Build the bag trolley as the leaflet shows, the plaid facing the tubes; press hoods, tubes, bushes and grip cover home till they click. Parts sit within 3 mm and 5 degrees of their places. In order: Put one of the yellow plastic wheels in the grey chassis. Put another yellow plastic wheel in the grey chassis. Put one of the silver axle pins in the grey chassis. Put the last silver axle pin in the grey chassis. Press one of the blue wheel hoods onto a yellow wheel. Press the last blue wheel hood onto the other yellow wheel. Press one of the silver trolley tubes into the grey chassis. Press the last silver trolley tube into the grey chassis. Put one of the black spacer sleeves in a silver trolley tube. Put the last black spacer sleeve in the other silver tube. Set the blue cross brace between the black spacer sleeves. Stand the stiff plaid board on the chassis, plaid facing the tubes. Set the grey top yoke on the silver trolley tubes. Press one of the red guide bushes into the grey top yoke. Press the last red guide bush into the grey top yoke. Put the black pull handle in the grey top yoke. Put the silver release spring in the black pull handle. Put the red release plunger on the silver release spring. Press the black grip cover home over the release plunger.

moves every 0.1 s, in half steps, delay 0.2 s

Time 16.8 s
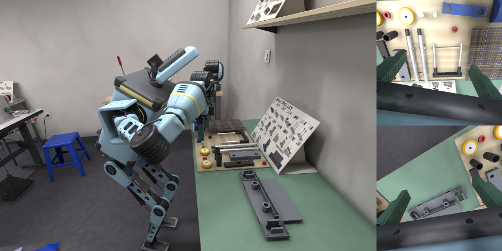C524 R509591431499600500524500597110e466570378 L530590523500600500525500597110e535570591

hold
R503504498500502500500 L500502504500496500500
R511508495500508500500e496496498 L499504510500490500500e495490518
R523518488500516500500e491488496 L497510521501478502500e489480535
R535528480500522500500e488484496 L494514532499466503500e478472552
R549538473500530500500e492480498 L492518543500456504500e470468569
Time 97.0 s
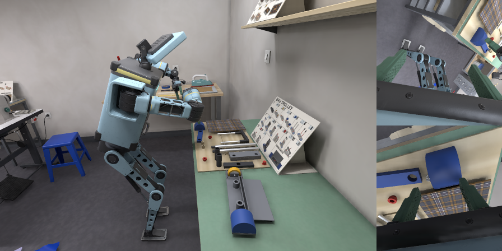C524 R509638577526597500500501600068e501588499 L474613662521582446530443424110e395534678

R500500504
hold
hold
hold
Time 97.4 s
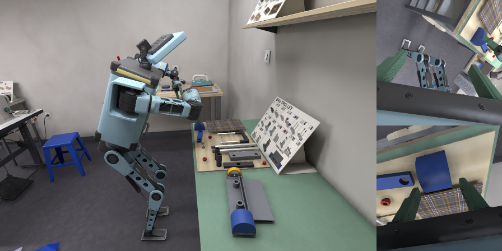C524 R509638580526597500499500600068e499588504 L474613662521582446530443424110e395534678

hold
R502512499
R504524495498498501500
R506536494499496503500
R506544494
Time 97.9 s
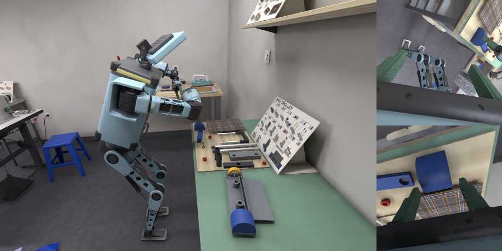C524 R509639580526597500499500600068e499589503 L474613662521582446530443424110e395534678

R507540496
R504526500
R502514499
R500504500
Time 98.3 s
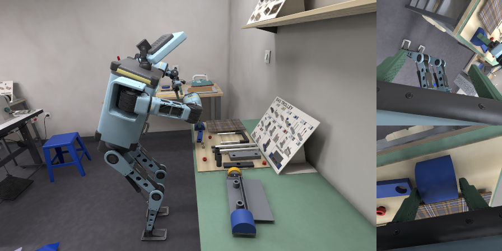C524 R510648578525597500498500600068e498593502 L474613662521582446530443424110e395534678

hold
R500500500500500500460
R500500500500500500460
R500500500500500500460
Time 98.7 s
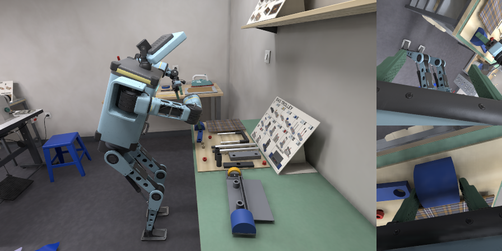C524 R510650578525597500498500600068e498594502 L474613662521582446530443424110e395534678

R500500500500500500490
R500500500500500500490
R500500500500500500490
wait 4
R501486497
R501472490
R506464465
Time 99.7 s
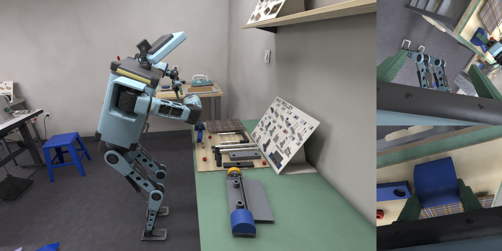C524 R510650578525597500498500600057e498594502 L474613662521582446530443424110e395534678

R511462436e524482437
R516458407500502500500e526478410
R522454389e520478394
R525456382498504501500e513478387
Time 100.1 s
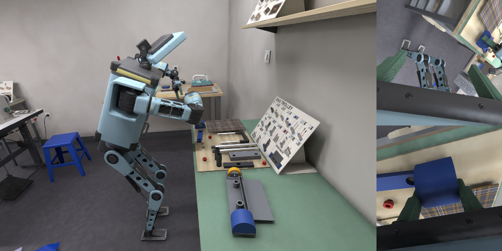C524 R511642571525597501498500600057e501591494 L474613662521582446530442424110e395534678

R527462378498504501500e504478384
R529466377e494478383
R532470375500502500500e483478380
R533474377500504500500e475478386
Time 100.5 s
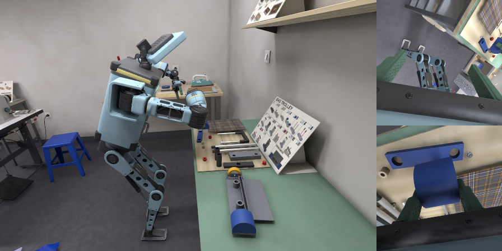C524 R516633546525597500500500600057e504586470 L474613662521582446530442424110e395534678

R533476377498504501500e465478389
R536480378e457478395
R536484378500504500500e449476397
R535488376
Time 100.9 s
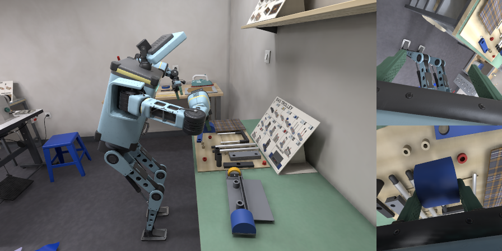C524 R523627519525597500502500600057e498581444 L474613662521582446530442424110e395534678

R535490376499504498500
R533494377
R533500377
R534506374500504500500
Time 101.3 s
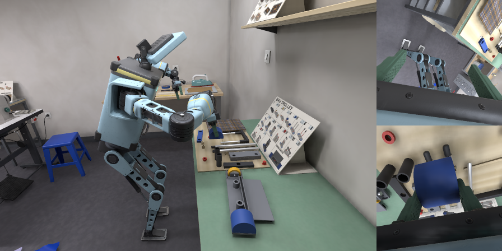C524 R531624492525597499504500600057e485577423 L474613662521582446530442424110e395534678

R532514375e440484450
R532520380499504498500e446484461
R531524381
R526528396
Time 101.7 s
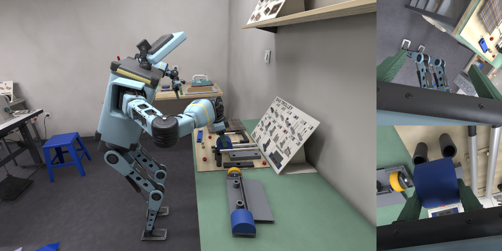C524 R537625464525597499506500600057e471574410 L474613662521582446530443424110e395534678

R520530416500502500500
R516522440
R510514463
R505506485
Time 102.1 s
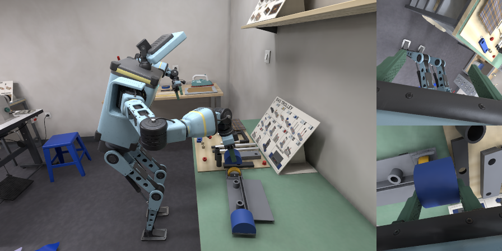C524 R543631441526597498508500600057e463574405 L474613662521582446530443424110e395534678

R501502494
hold
hold
R496502505500502500500
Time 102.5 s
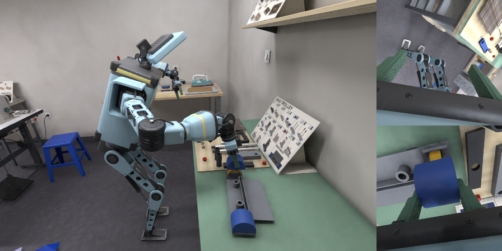C524 R544633436526597498508500600057e462574404 L474613662521582446530443424110e395534678

R491506508500504500500
R493514507
R498522501
R500538500
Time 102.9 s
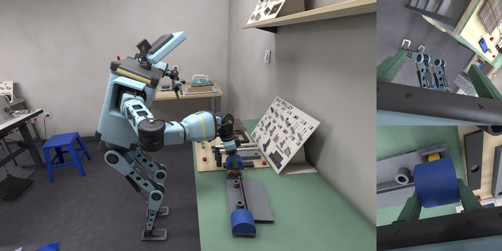C524 R543634437526597497510500599057e461574404 L474613662521582446530443424110e395534678

R500548500
R500546500
R500534500
R500524500
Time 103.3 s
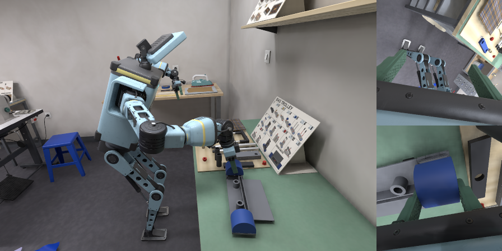C524 R543643437526597497510500599057e462577405 L474613662521582446530443424110e395534678

R500516500
R500512500
hold
hold
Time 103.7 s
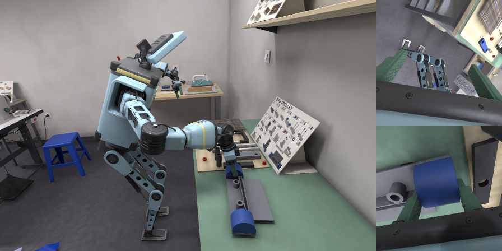C524 R543646437525597497510500599057e462578405 L474613662521582446530443424110e395534678

R500506500
R500502500
R500498500
R500494500
hold
R500494500
